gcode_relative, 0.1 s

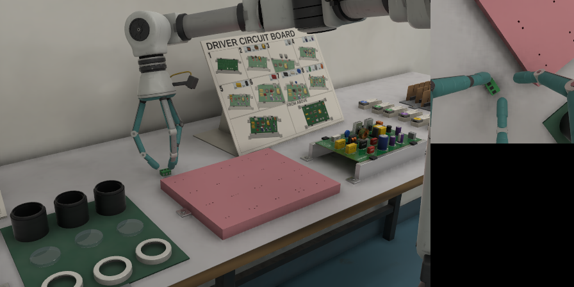R 597 -312 31, -22 14 -97, 4 99 13, 35, tips 0 -24 199, 20 12 199, -20 12 199. Base. Camera 47 425 457, 46 -80 -38, -87 -50 0

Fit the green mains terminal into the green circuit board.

G91 G1 X-0.2 Y-0.6 Z-5.4 A0.0 B0.0 C0.0 S34.9
